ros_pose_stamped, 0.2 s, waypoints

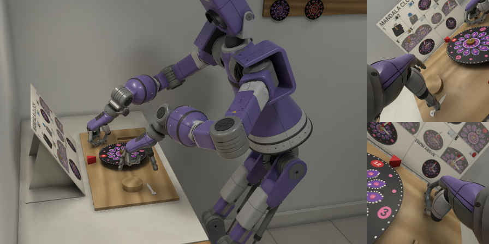R 542 -226 11, 0 0 -100, 100 2 0, 0, tips 17 41 106, 24 48 107, 7 45 63, -10 43 56. L 449 119 86, 0 0 -100, -96 27 0, 72, tips 15 12 123, 15 -106 123, 6 -44 74, -10 -40 66. Base. Camera 727 1611 921, -26 -88 -40, -96 27 3
right_pose: {position: {x: 0.5421, y: -0.2265, z: 0.0108}, orientation: {x: -0.699, y: -0.715, z: 0.001, w: 0.000}}
right_gripper: {position: 0.0000}
right_thumb: {thumb_x: 0.0170, thumb_y: 0.0407, thumb_z: 0.1059}
right_index: {index_x: 0.0236, index_y: 0.0484, index_z: 0.1066}
right_middle: {middle_x: 0.0066, middle_y: 0.0448, middle_z: 0.0630}
right_ring: {ring_x: -0.0098, ring_y: 0.0427, ring_z: 0.0561}
left_pose: {position: {x: 0.4486, y: 0.1193, z: 0.0858}, orientation: {x: 0.604, y: -0.797, z: -0.001, w: 0.001}}
left_gripper: {position: 0.0723}
left_thumb: {thumb_x: 0.0149, thumb_y: 0.0124, thumb_z: 0.1228}
left_index: {index_x: 0.0154, index_y: -0.1060, index_z: 0.1234}
left_middle: {middle_x: 0.0064, middle_y: -0.0440, middle_z: 0.0741}
left_ring: {ring_x: -0.0099, ring_y: -0.0400, ring_z: 0.0656}
base: {forward: 0.0000, left: 0.0000, turn_left: 0.000}

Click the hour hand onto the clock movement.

right_pose: {position: {x: 0.5421, y: -0.2265, z: 0.0143}, orientation: {x: -0.699, y: -0.715, z: 0.001, w: 0.001}}
right_gripper: {position: 0.0002}
right_thumb: {thumb_x: 0.0190, thumb_y: 0.0517, thumb_z: 0.0999}
right_index: {index_x: 0.0206, index_y: 0.0419, index_z: 0.1026}
right_middle: {middle_x: 0.0066, middle_y: 0.0448, middle_z: 0.0629}
right_ring: {ring_x: -0.0098, ring_y: 0.0428, ring_z: 0.0560}
left_pose: {position: {x: 0.4489, y: 0.1190, z: 0.0857}, orientation: {x: 0.604, y: -0.797, z: -0.001, w: 0.001}}
left_gripper: {position: 0.0724}
left_thumb: {thumb_x: 0.0147, thumb_y: 0.0125, thumb_z: 0.1226}
left_index: {index_x: 0.0150, index_y: -0.1052, index_z: 0.1232}
left_middle: {middle_x: 0.0064, middle_y: -0.0440, middle_z: 0.0740}
left_ring: {ring_x: -0.0099, ring_y: -0.0401, ring_z: 0.0655}
base: {forward: -0.0001, left: -0.0001, turn_left: 0.000}
